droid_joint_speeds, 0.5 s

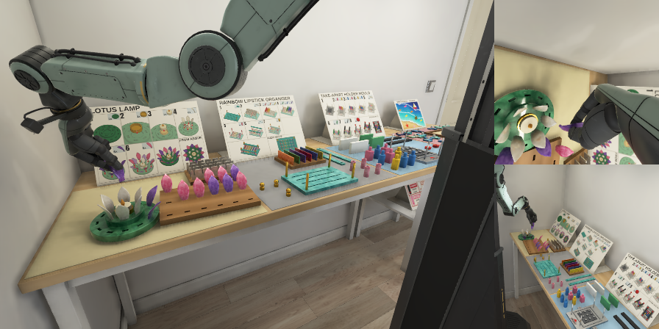R joints -6 39 58 -29 -90 3, 705 -46 140, -47 -41 -78, 88 -25 -41, 0, tips 20 45 148, 23 64 150, 8 53 76, -14 51 68. Torso joints 832. Base. Camera 209 425 357, 24 -90 -36, -97 -25 -2

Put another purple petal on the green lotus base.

[-0.18, 0.12, -0.57, 0.00, 0.59, -0.16, 1.00, 0.000, 0.000, 0.000, 0.000, 0.000, 0.000, 0.000, 0.000, 0.000, 0.000, 0.000, 0.000, 0.000, 0.000, 0.000, 0.000]
